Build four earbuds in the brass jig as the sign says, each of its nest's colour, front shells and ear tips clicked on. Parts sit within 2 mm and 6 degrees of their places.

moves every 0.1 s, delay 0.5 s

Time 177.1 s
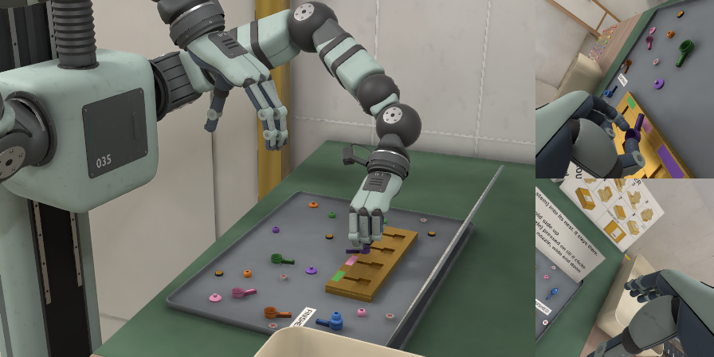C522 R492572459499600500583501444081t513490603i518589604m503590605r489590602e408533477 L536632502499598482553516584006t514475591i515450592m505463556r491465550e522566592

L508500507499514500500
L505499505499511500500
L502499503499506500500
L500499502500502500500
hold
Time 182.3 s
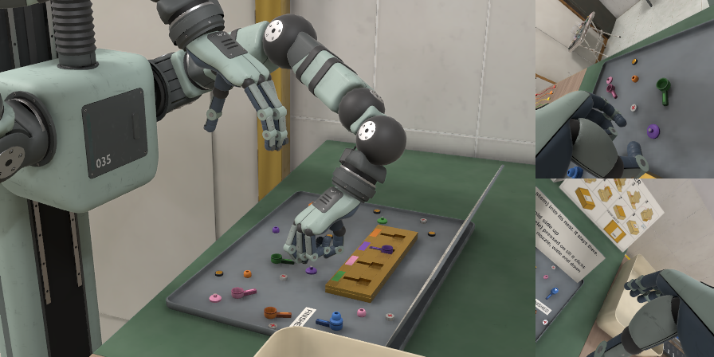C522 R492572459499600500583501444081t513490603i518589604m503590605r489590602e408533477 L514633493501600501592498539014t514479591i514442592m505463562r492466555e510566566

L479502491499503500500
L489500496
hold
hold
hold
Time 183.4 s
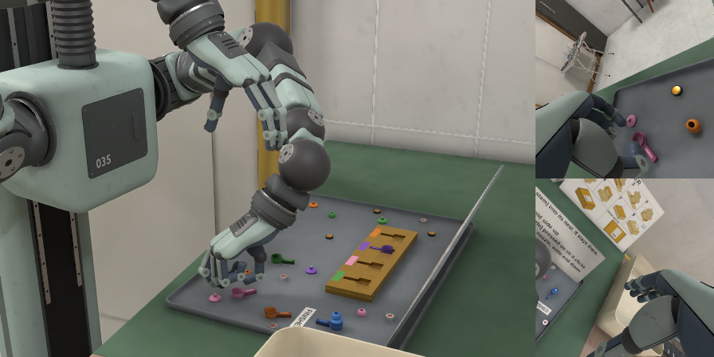C522 R492572458499600500583501444081t513490603i518589604m503590605r489590602e408533477 L487635480500600499597500526014t514479591i514442592m505463562r492466555e499567554

L499499501
L499500502t500499500i500501500
L500502504t500497499i500503499m500500499r500500499
L501504504t500499500i500501500m500501500r500500501
L501505503t500499500i500502500m500501500r500500501
L500504502t500498499i500503499m500500498r500500498
L500502501t500501500i500501500m500499500r500500499
Lt500500501i500499500r500500501
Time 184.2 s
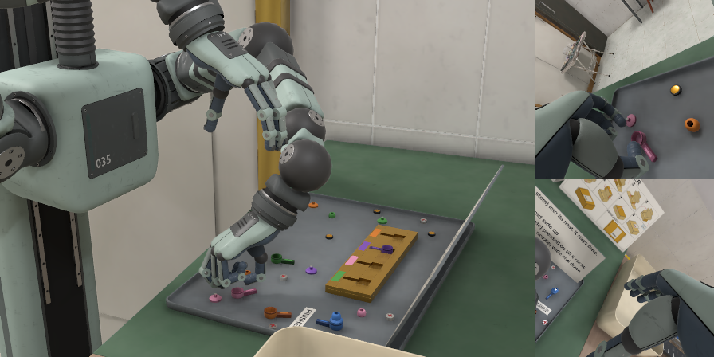C522 R492572458499600500583501444081t513490603i518589604m503590605r489590602e408533477 L487635481500600499596500526013t514479591i514442592m505463562r492466555e500567554

Lt500501501m500500502r500500501
Lt500499500i500501500r500500501
Lt500496499i500505500
Lt500495500
Li500505500
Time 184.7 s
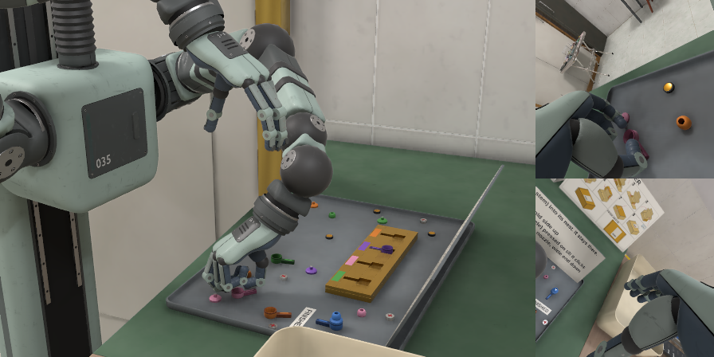C522 R492572458499600500583501444081t513490603i518589604m503590605r489590602e408533477 L488638481500600499596500526009t514476590i515446591m505464561r492466554e500568554

Li500505500
Lt500501499i500502499
Lt500499498i500503498m500500498r500500498
L499499501m500500497
L499496501t501496499i501503499r500500497
L499493502m500500497
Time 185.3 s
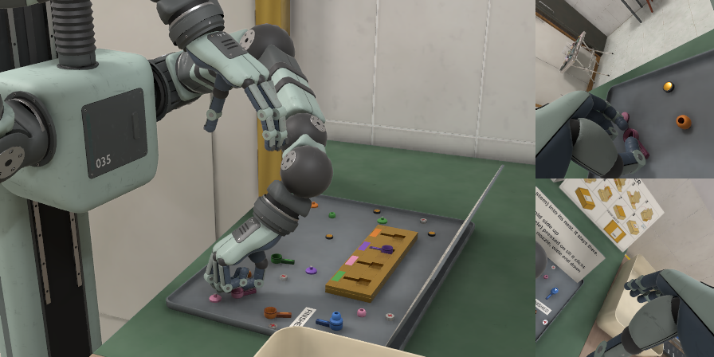C522 R492572458499600500583501444081t513490603i518589604m503590605r489590602e408533477 L488638481500600499596500526005t514474591i515448592m505464563r492466556e500568554

L500492502m500500497r500500498
L500494501r500500498
Lm500500498
hold
Li500504498r500499499
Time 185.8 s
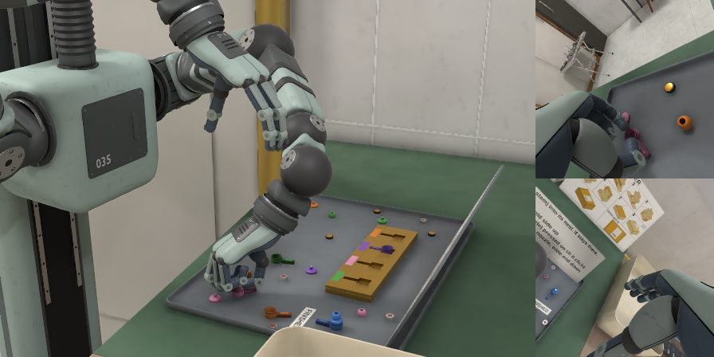C522 R492572458499600500583501444081t513490603i518589604m503590605r489590602e408533477 L488637481500600499597500526005t514475590i515450591m505464560r492466554e500568554

L500499502
L503499503501496500500
L506498503501492500500
L510498504501487500500
L514497506502483501500
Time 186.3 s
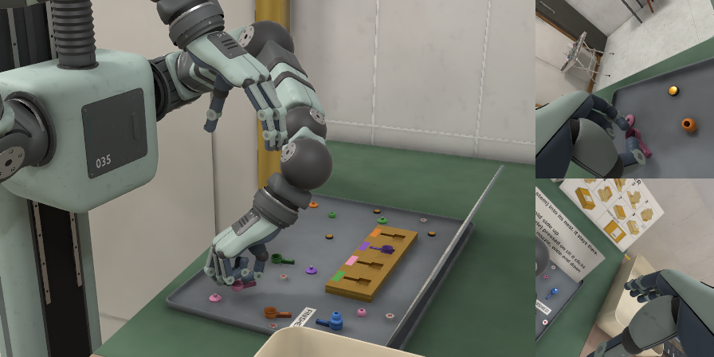C522 R492572458499600500583501444081t513490603i518589604m503590605r489590602e408533477 L488635481500600499596500526005t515474591i516449592m506463557r492466551e500567554

L515497506502481501500
L515497506502481501500
L514497506502482501500
L515498506502481501500
L515498505502481501500
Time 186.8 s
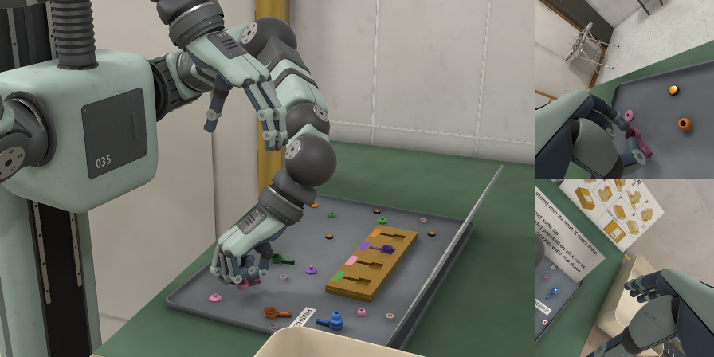C522 R492572458499600500583501444081t513490603i518589604m503590605r489590602e408533477 L490635482500600501593500537005t515474591i515450592m506463556r492465550e502565557

L515498506502481501500
L515497506502482501500
L515498506502481501500
L515498505502481502500
L515498505501482502500
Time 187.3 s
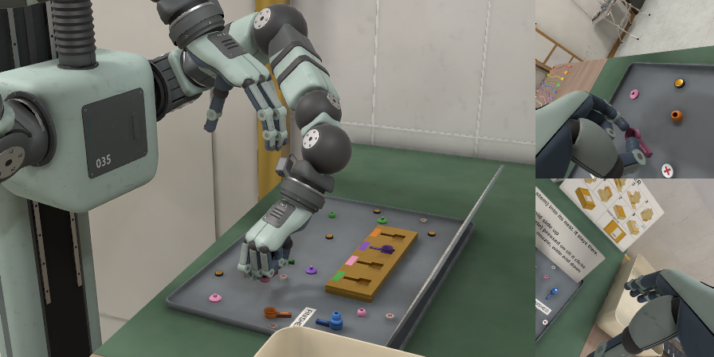C522 R492572458499600500583501444081t513490603i518589604m503590605r489590602e408533477 L499634485497600504574500567005t515474591i515450592m506463556r492465550e506561564

L515498506501482502500
L514498506501482502500
L515498506501481502500
L515499506501481502500e506501510
L515499506501481502500e506502509
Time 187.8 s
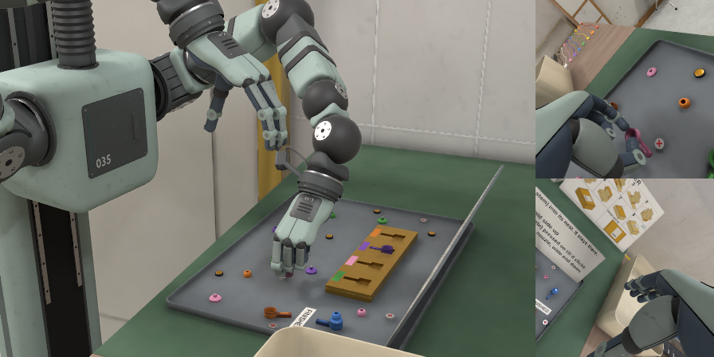C522 R492572459499600500583501444081t513490603i518589604m503590605r489590602e408533477 L507633487492599506545498589005t515474591i515450592m506463556r492465550e509558571

L514500506501482502500
L514499506500482502500
L515499506500481502500
L515499506500481502500
L515499506500482502500
